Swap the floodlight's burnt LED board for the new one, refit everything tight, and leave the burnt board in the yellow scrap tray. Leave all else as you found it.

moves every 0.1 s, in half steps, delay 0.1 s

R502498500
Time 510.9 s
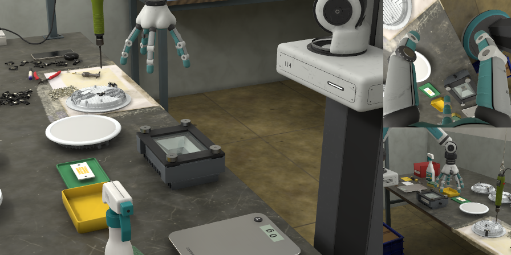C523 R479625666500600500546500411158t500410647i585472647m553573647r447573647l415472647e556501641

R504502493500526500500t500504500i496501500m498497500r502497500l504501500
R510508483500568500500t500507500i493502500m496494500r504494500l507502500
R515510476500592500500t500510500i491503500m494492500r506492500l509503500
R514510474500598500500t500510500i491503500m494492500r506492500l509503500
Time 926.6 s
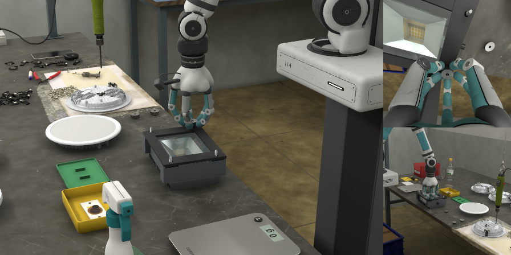C523 R503655627500600500524500597029t500477647i522493646m514518646r488518646l479494645e551503628

R500498502500396500500
R500498502500396500500m500501500
R502498500500396500500r499500500
R502498501500396500500
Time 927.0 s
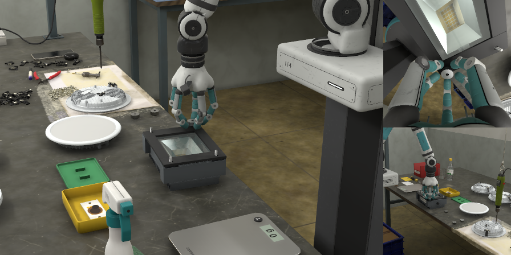C523 R503655627500600500448500585034t500475647i524492647m515520646r486520646l476492646e551503628

R500500502500394500500
R500500502500396500500
R500498500500396500500
R502498500500396500500
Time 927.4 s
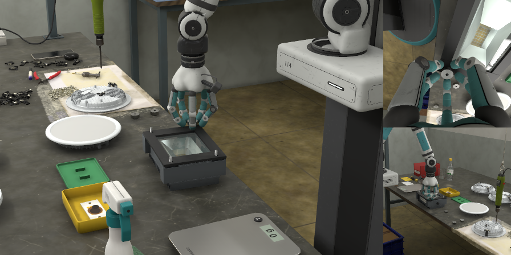C523 R503655627500600500403500523035t500475647i524492647m515521646r485520646l476492646e551503628

R502498501500396500500
R502498501500396500500
R500498502500396500500
R500500502500396500500
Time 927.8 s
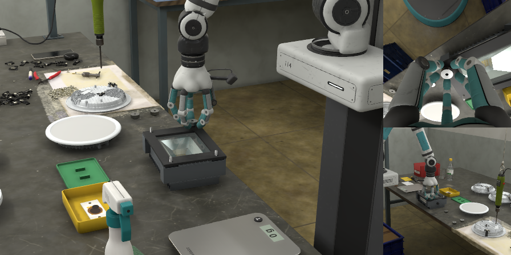C523 R503655627500600500416500446035t500475647i524492647m515521646r485520646l476492646e551502628

R500500502500396500500
R502498500500396500500
R502498500500396500500
R502498501500396500500
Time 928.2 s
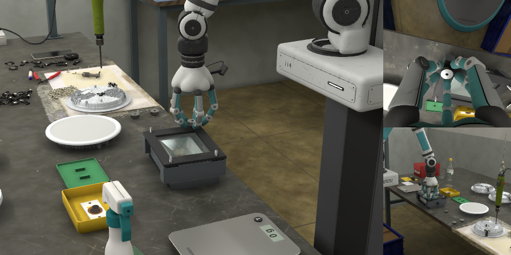C523 R503655627500600500479500402035t500475647i524492647m515521646r485520646l476492646e551502629

R500498502500396500500
R500498502500396500500
R500500502500396500500
R502500500500396500500
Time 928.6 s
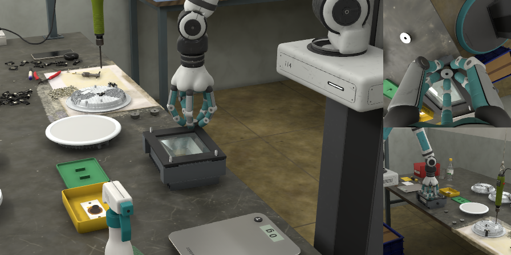C523 R503655627500600500555500416035t500475647i524492647m515521646r485520646l476492646e551502629

R502498500500398500500
R502498501500428500500
R500498502500468500500
hold
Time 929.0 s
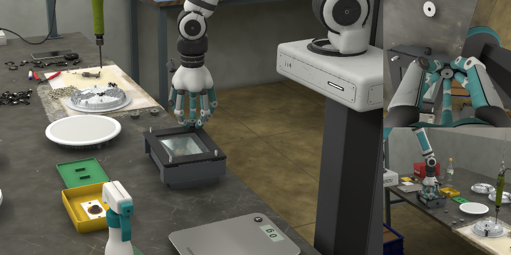C523 R503655627500600500594500467035t500475647i524492647m515521646r485520646l476492646e551502628

hold
Rt500501499
R502498501500502500500t500505499i496502500m498497500r502497500l503501500
R502498501500504500500t500505500m496494500r503496500l506502500
R500500502498506500500i495502500m497497500l504501500
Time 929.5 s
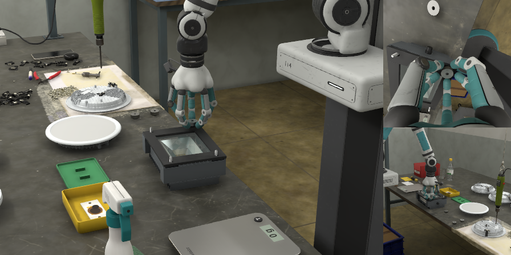C523 R503655627501600500596500473033t500476646i524492647m515520646r485520646l476493646e551502628

R500500500499522502500t500504500i495502500m497496500r503496500l504501500
R502498500500542500500t500505500i495501500m497496500r503496500l504501500
R502498501500568500500t500501500i498500500m499498500
R502500501500590500500t500503498i495502497m497497498r502497498l503501498
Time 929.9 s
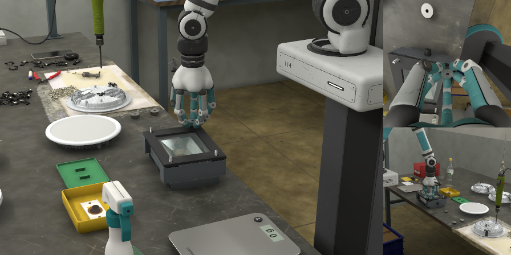C523 R503655627500600500590500457023t500480647i519494647m512516647r489515647l481494646e551502629

R502500501500600500500t500507496i491504495m494493495r505493495l507502496
R502500501500602500500t500511494i487506492m491490492r508489492l512503493
R502498500500604500500
R502498500500604500500l512502493
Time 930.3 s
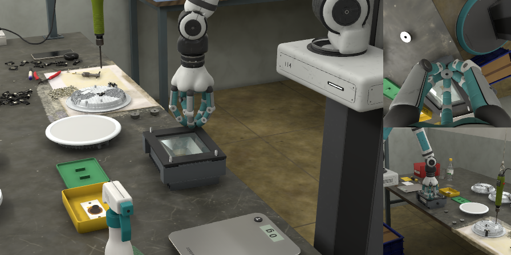C523 R503655627500600500539500408021t500481646i517494646m511515646r489515646l482495646e551502629

R500498502500602500500m493491494r507490493
R502498501500602500500
R502498500500604500500
R502498500500604500500
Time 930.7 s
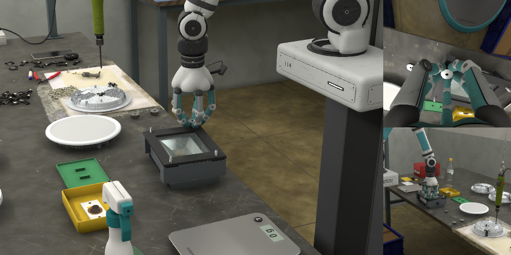C523 R503655627500600500463500407021t500482646i517494646m511515646r489514646l482495645e551503628

R502496501500602500500
R502496501500602500500
R502498501500602500500
R502498501500602500500
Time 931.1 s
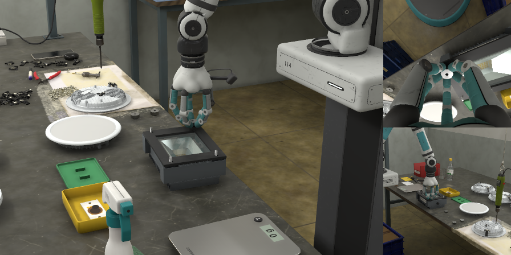C523 R503655627500600500408500460021t500482646i517494646m511515646r489515646l482495645e551503628

R502496501498604500500
R502496501498604500500
R502498500500602500500i489505494m492491493l512501494
R502498500500602500500
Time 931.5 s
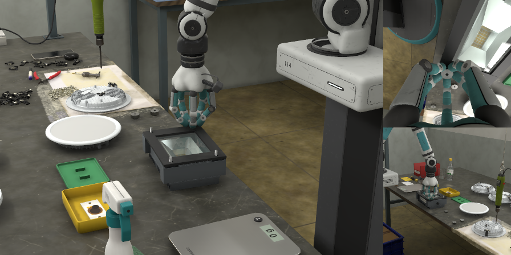C523 R503655627500600500407500536021t500482646i517494646m511515646r489515646l482495645e551503629

R502496501500604500500
R502496501500604500500
R502498500500602500500
R502498501500602500500
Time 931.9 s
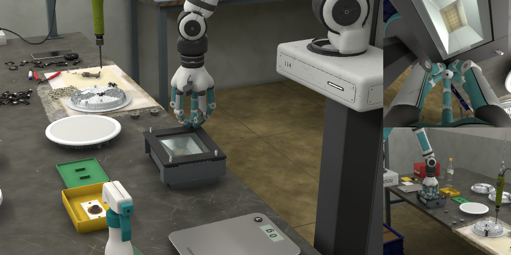C523 R503655627500600500459500591021t500482646i517495646m511515646r489515646l482495645e551503629

R502496501500602500500
R502496500500602500500
R502498500500604500500
R502498500500604500500
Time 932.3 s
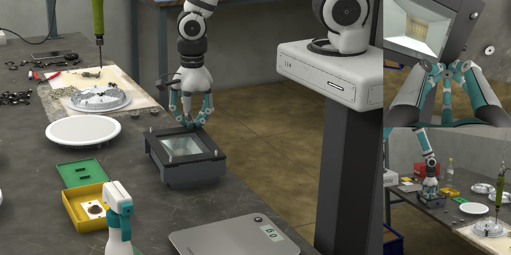C523 R503655627500600500525500597021t500482646i517495646m511515646r489515646l482495645e551503629

R502496500500602500500
R502496500500572500500
R502498500500530500500
hold
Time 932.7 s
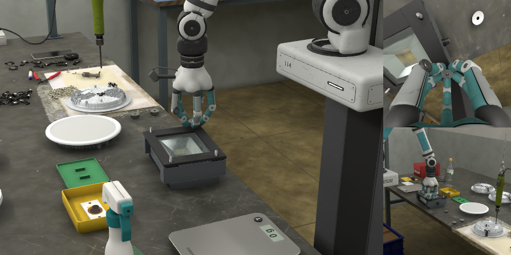C523 R503655627500600500587500550021t500482646i517494646m511515646r489515646l482495645e551503629

hold
Rt500506497i492504496m495494496r504493496l508500497
R502496500500494500500t500501499i498501499m499498499r501498499l502500499
R502496500500486500500t500499500i501500500m500501500r500501500l499500500
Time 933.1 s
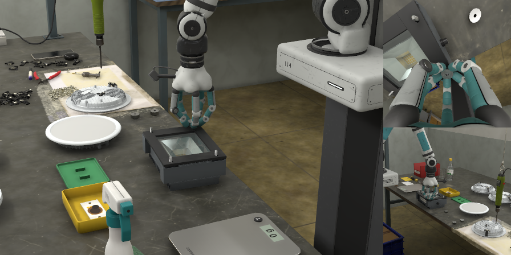C523 R503655627500600500588500548021t500482646i517494646m511516646r489515646l482495646e551503629

R502498500500472500500r500501500
R502498501500440500500t500499500m500501500r500501500l499500500
R502498501500410500500i500499500r500501500
R502498500500398500500t500496500i503498500m502502500r498503500l496499500
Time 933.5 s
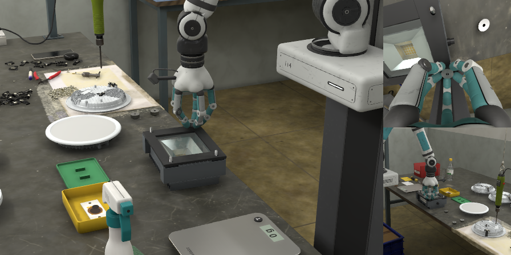C523 R503655627500600500573500568024t500480646i520495647m511517646r488516646l481494646e551503629

R502498500500396500500i503498499
R500498502498396500500t500498500m502502500l498499500
R500500502498396500500t500499500i502499500l499499500
R500500502500396500500t500499500m501501500r499501500l499499500
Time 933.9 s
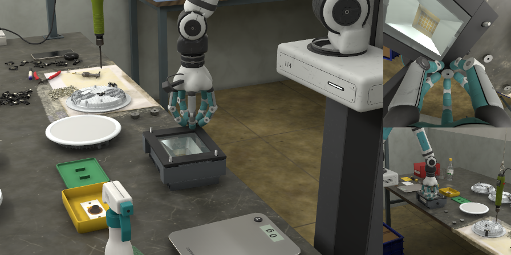C523 R503655627500600500494500600031t500476646i522493646m513519646r486519646l478493646e551503628

R500498502500396500500r499501500l498499501
R500498500500396500500t500499500m501501500
R502498500500396500500i501500500
R502500501500396500500
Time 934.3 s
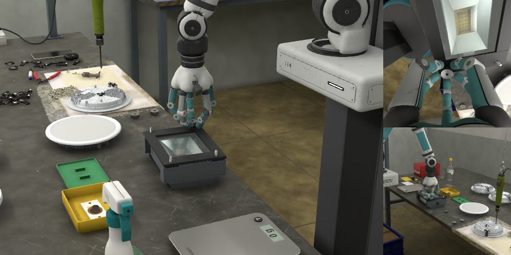C523 R503655627500600500425500566033t500475646i523492646m514520646r486520646l477492646e551503628

R500500502498396500500
R500498502500396500500
R500498502500396500500
R502498500500396500500
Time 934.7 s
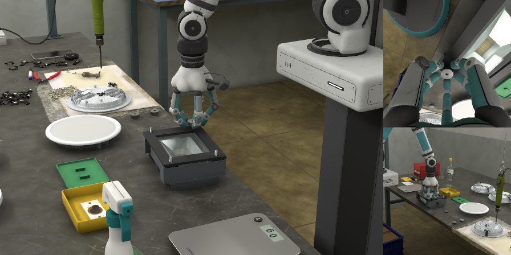C523 R503655627500600500400500503034t500475646i524492646m515521646r486520646l476492646e551503628

R502498500500396500500
R502498501500396500500
R500500502500396500500
R500500502500396500500
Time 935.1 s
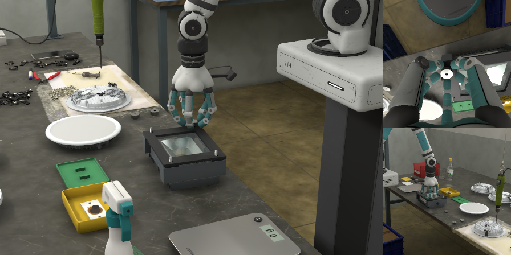C523 R503655627500600500435500424034t500475646i524492646m515521646r486520646l476492646e551502628

R500498502500396500500
R502498501500396500500
R502498500500396500500
R502500500500396500500
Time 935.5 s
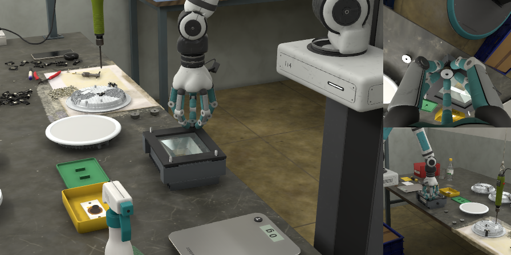C523 R503655627500600500508500400034t500475646i524492646m515521646r486520646l476492646e551503629

R500500502500396500500
R500498502500396500500
R500498502500396500500
R502498500500396500500
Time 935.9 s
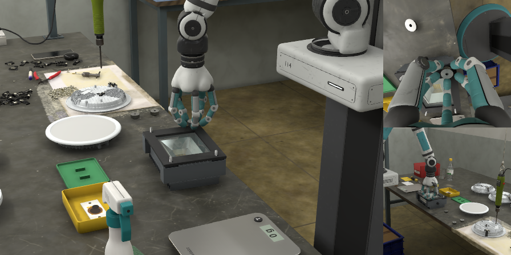C523 R503655627500600500576500436034t500475646i524492646m515521646r486520646l476492646e551503628

R502498500500426500500
R502498501500470500500
hold
R500500502498500500500
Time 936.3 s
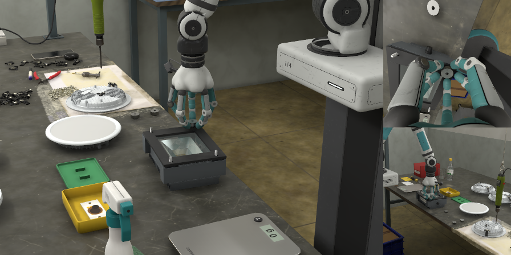C523 R503655627500600501596500474034t500475646i524492646m515521646r486520646l476492646e551502628

hold
hold
hold
R502498500500502500500t500504500i496501500m498497500r502497500l504501500
Rt500505500m496494500
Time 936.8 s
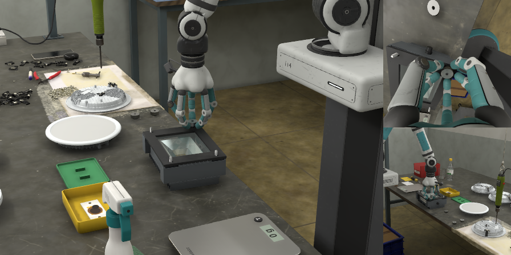C523 R503655627500600500596500474034t500475646i524492646m515521646r486520646l476492646e551503629

R500498502500506500500i496501500m498496500r503496500l505501500
R500498502500522500500t500505500i495501500m498496500r503496500l505502500
R502500501500542500500t500505500i496501500m497496500r503496500l505502500
R502500501500568500500t500501500m499498500r501498500l502501500
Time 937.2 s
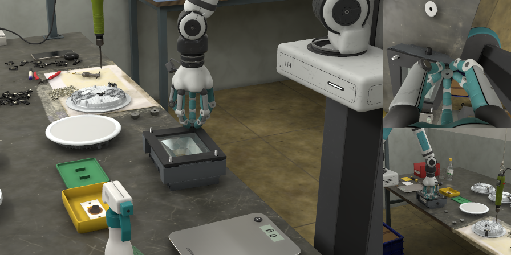C523 R503655627500600500594500466024t500480647i520493647m512516646r488516647l481494647e551503629

R502500501500590500500t500504498i495502497m496496497r503496497l505501497
R502500501500602500500t500507495i490504494m493492494r506491494l510503494
R502500501500604500500t500510494i487505492m491490492r508489492l513504492
R502500501500602500500i488505493m492490493
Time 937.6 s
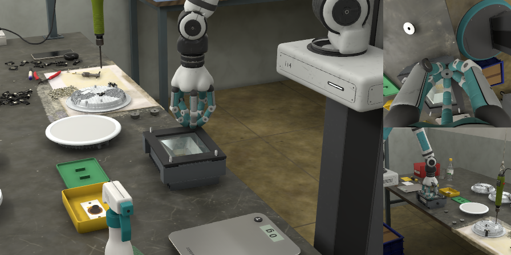C523 R503655627500600500556500417021t500481647i518494646m511515646r489515646l483494647e551503629

R502498500500602500500l512503493
R502498500500602500500i489504494
R502498501500602500500
R502498501500604500500
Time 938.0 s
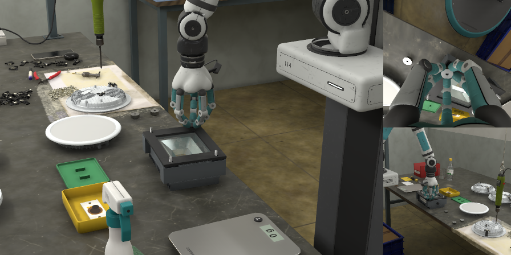C523 R503655627500600500482500402020t500481646i518494646m511514646r489514646l483494646e551503628

R502498500500604500500
R502498500500602500500
R502498500500602500500
R502498500500602500500
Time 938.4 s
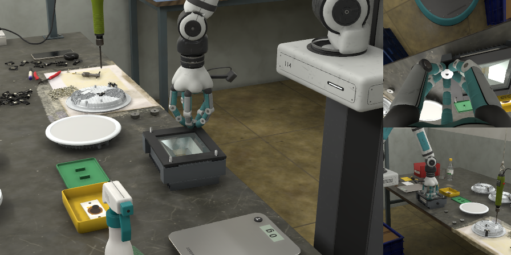C523 R503655627500600500418500443021t500482646i518494646m511515646r489514646l483494646e551503628

R502498500500604500500
R502498500500604500500
R502498500500602500500
R502498500500602500500
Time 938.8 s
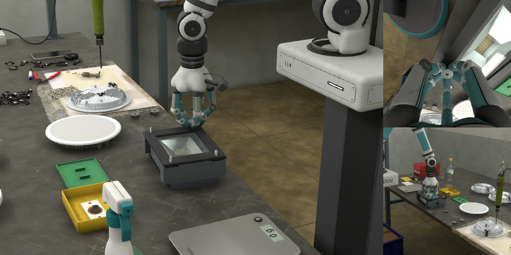C523 R503655627500600500400500508021t500482646i518494646m511515646r489515646l483494646e551503628

R502498500500602502500
R502498500500602502500
R502498500498604500500
R502498500498604500500i488502494
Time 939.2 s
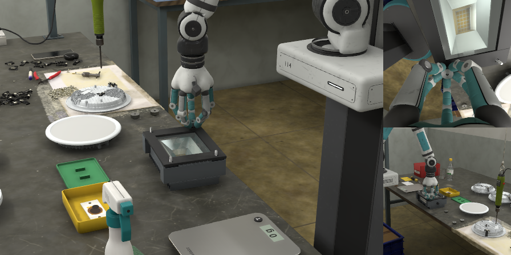C523 R503655627500600501442500581021t500482646i518495646m511515646r489515646l483495646e551503628

R502498500500602500500
R500498500500602500500
R500498500500604500500
R502498500500604500500
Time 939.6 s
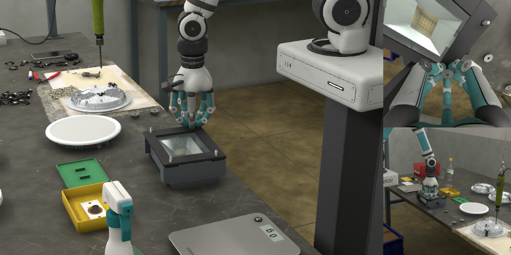C523 R503655627500600500516500599021t500482646i518494646m511515646r489515646l483495646e551503629

R502498500500602500500
R500498500500600500500
R500498502500572500500
R502498501500532500500
